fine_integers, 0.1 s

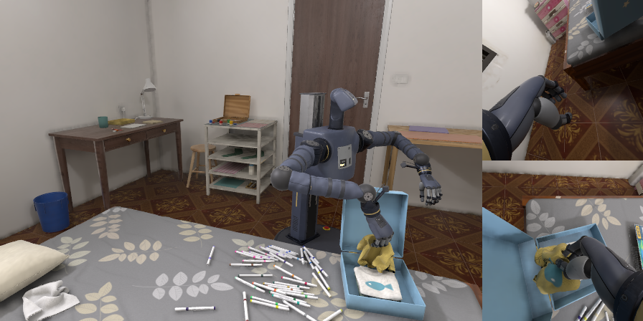R 456 -257 166, -33 34 -88, 93 -4 -37, 0, tips 24 53 120, 21 65 127, 4 49 121, -12 52 122, -28 54 109. L 431 271 177, 6 -6 -100, -77 64 -9, 34, tips 15 -23 124, 21 -71 125, 4 -72 125, -13 -72 122, -28 -74 109. Base. Camera 932 -1333 791, -75 60 -28, 62 78 0
45628,-25672,16568,-19703,-17652,303,0,2374,5259,11958,2076,6540,12706,396,4900,12110,-1229,5180,12187,-2782,5360,10926,43053,27075,17679,-13216,28152,-1256,3362,1478,-2282,12437,2150,-7122,12497,413,-7168,12541,-1279,-7215,12164,-2784,-7396,10898,0,0,0

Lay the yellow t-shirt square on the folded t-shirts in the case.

45962,-26153,16359,-19777,-17565,276,0,2127,8008,10058,1994,3361,11335,435,4610,11934,-1301,5193,12186,-2778,5356,10927,43052,27072,17684,-13215,28151,-1255,3329,1503,-2341,12441,2147,-7126,12495,416,-7150,12472,-1276,-7219,12161,-2778,-7413,10898,6,0,3
